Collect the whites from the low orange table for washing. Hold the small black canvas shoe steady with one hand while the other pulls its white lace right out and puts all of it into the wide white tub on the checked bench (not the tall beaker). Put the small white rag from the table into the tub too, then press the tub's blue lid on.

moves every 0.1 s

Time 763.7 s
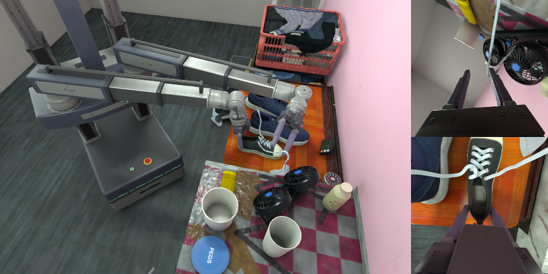C553 R540722413520598494475499403050e503661421 L561672370454517413578555470044e566661433

hold
hold
hold
hold
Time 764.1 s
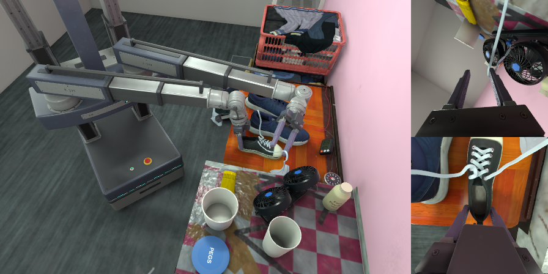C553 R540722413520598494475499403050e503661421 L561672370454517413578555470044e566661433

hold
hold
hold
hold
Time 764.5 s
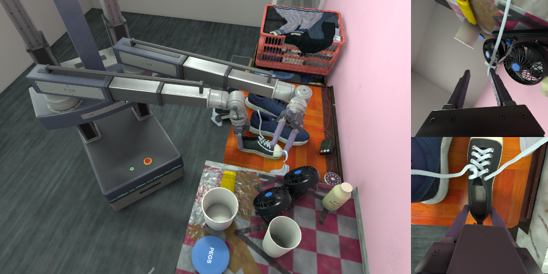C553 R540722413520598494475499403050e503661421 L561672370454517413578555470044e566661433

hold
hold
hold
hold
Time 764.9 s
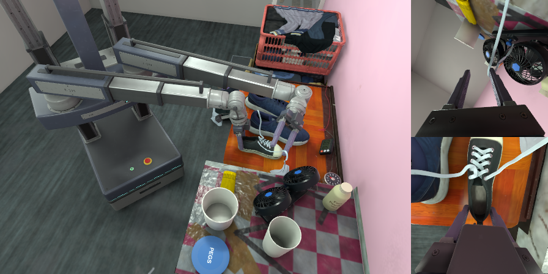C553 R540722413520598494475499403050e503661421 L561672370454517413578555470044e566661433

hold
hold
hold
hold
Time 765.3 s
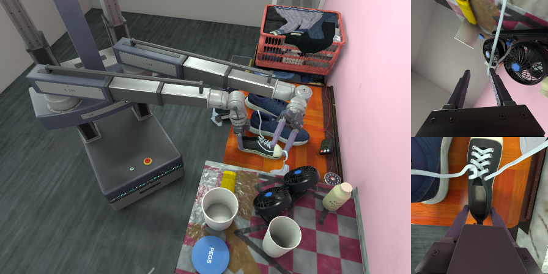C553 R540722413520598494475499403050e503661421 L561672370454517413578555470044e566661433

hold
hold
hold
hold
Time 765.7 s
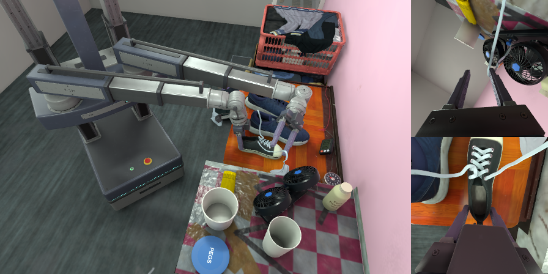C553 R540722413520598494475499403050e503661421 L561672370454517413578555470044e566661433

hold
hold
hold
hold
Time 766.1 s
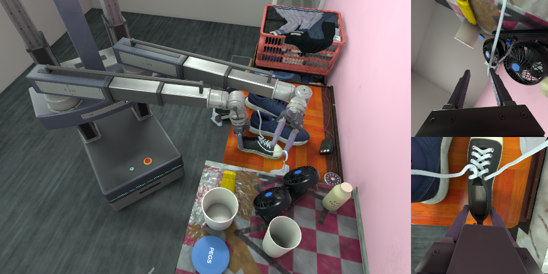C553 R540722413520598494475499403050e503661421 L561672370454517413578555470044e566661433

hold
hold
hold
hold
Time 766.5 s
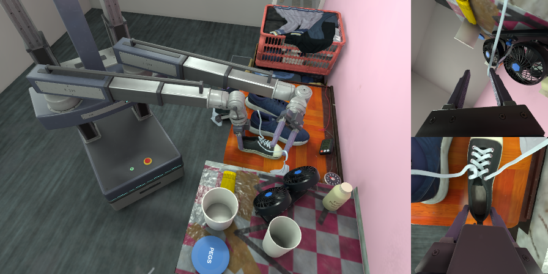C553 R540722413520598494475499403050e503661421 L561672370454517413578555470044e566661433

hold
L499510504505500498500
L499525509512499496500
L499545517521498493500
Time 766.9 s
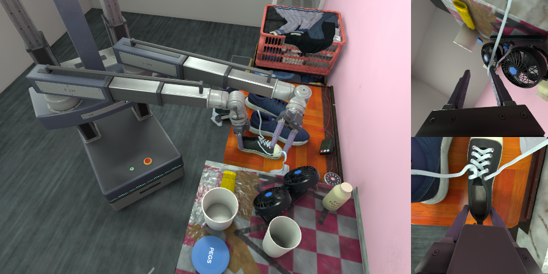C553 R540722413520598494475499403050e503661421 L561677371455524414579555474044e566661434

L500560524529498491500
L500565531534496490500
L501563534535495491500
L500548531529495492500
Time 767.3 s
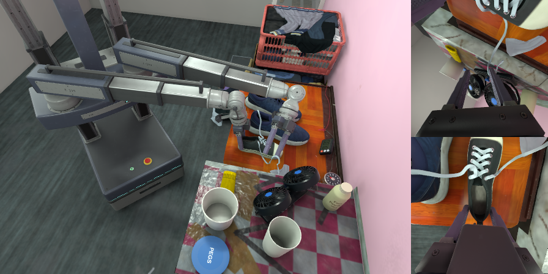C553 R540722413520598494475499403050e503661421 L561700382464562431586551501044e560661435

L501532523521496494500
L501516513511497497500
L500506505
L500500501501500500500
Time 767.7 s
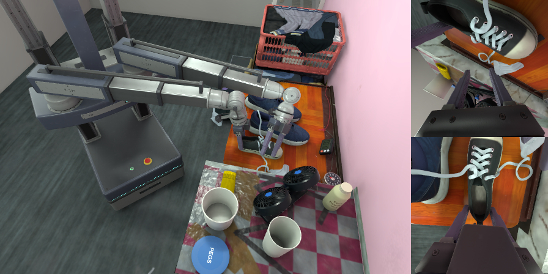C553 R540722413520598494475499403050e503661421 L561709389470576443588545514044e557661434

hold
L499499499
hold
hold
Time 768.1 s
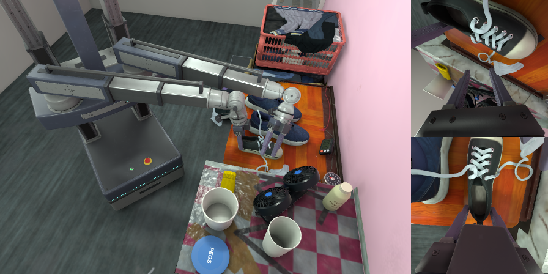C553 R540722413520598494475499403050e503661421 L561709389470576443588545513044e557661434

L501498502502494505480
L502496505504487512500
L504494509508478522500
L505492511511472529500
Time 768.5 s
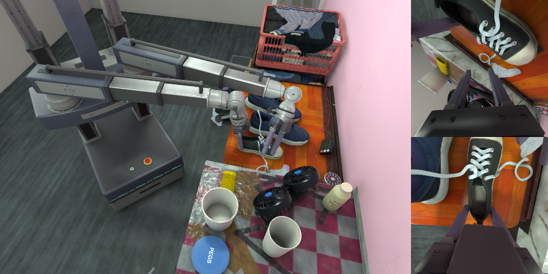C553 R540722413520598494475499403050e503661421 L562708390467575442577556530035e559661436

L505491513514468533500
L505491513515468534500
L506492514518468535500
L506494513520469534500
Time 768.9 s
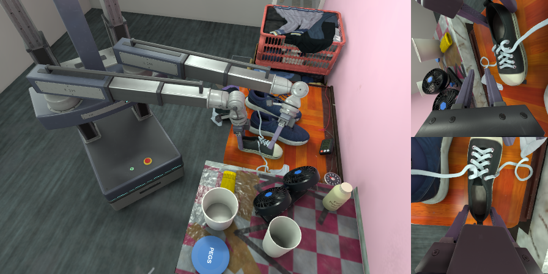C553 R540722413520598494475499403050e503661421 L565705396459570442525570567024e566661440

L506498515524469533500
L506501516526470531500
L506502516529471530500
L505502516530471529500
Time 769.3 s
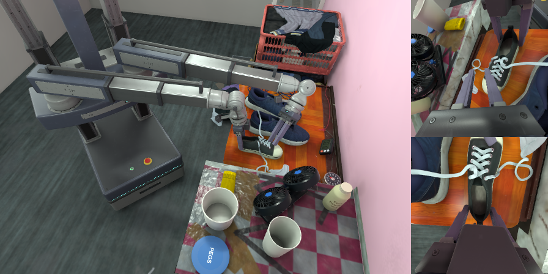C553 R540722413520598494475499403050e503661421 L567705402452571448467541585024e573661442

L505503516531471527500
L505503516531472524500
L504502513525477518500
L503501509518484512500
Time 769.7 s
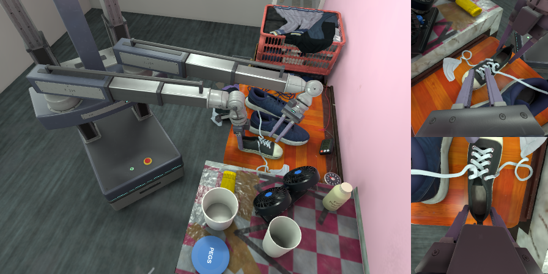C553 R540722413520598494475499403050e503661421 L570707408446573458432491573024e579661442

L501500505510491507500
hold
hold
hold
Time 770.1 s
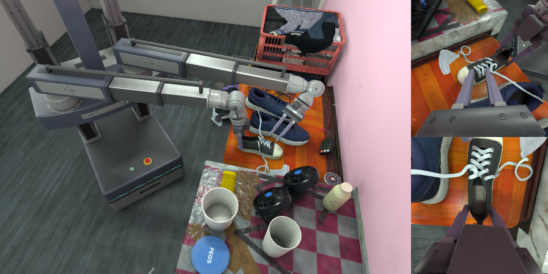C553 R540722413520598494475499403050e503661421 L570707409445573460427481566024e580661442

L497502498501500498488
L494506497502500495500
L491510495504500493500
L491513495505501491500
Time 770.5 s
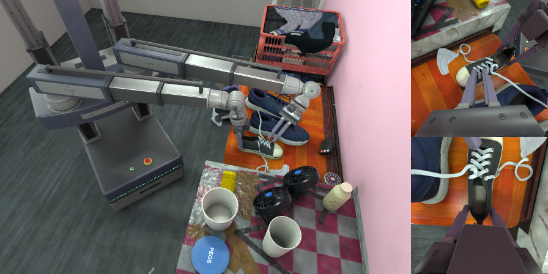C553 R540722413520598494475499403050e503661421 L568710408450578463426483565012e576661440

L493512495506501492500
L496510498505500493500
L498506499503500495500
L499504499502500496500
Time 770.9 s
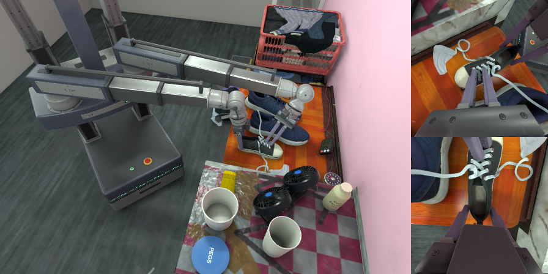C553 R540722413520598494475499403050e503661421 L566714407457584468425486565012e570661436

hold
hold
hold
L499501499500498499500
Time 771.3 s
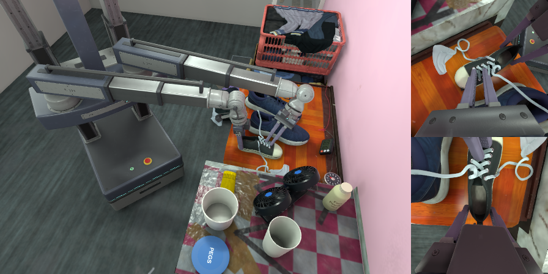C553 R540722413520598494474499403050e503661421 L566714407457585469425486565013e570661436

L499501498500495499500
L499500498500492500500
L499499498500490500500
L499499497500489500500
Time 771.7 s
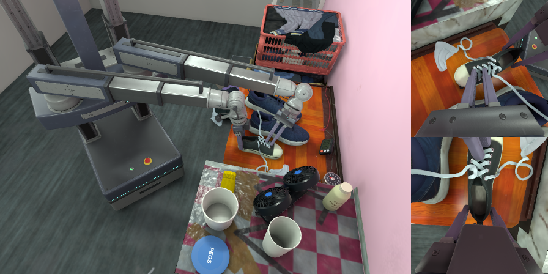C553 R540722413520598494474499403050e503661421 L567714407459584465419484556012e569661437

L499498497500489500500
L499499496500491500500
L498500496500493499500
L498501497501495499500
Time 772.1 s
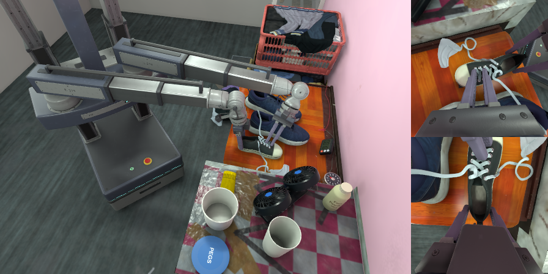C553 R540722413520598494474499403049e503661421 L566714406464585461413484547012e566661439

L499501499501497499500
L500500500501498499500
hold
hold
hold
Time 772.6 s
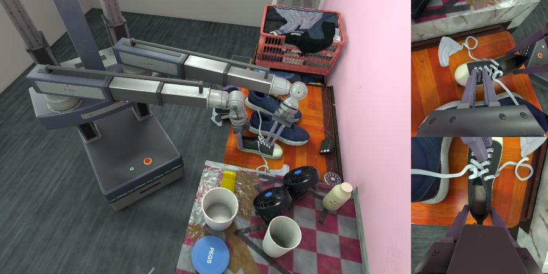C553 R540722413520598494474499403049e503661421 L566715406465585461412485545012e564661439

L500499500500498500500
L500500500501495500500
L500500500501494500500
L500500500501494500500
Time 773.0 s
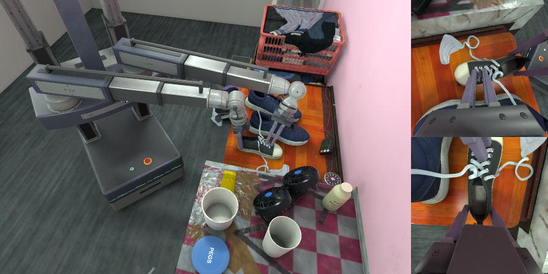C553 R540722413520598494474499403049e503661421 L567715407468586460409484539012e563661440

hold
L500499500
hold
hold
L499499500500500500487
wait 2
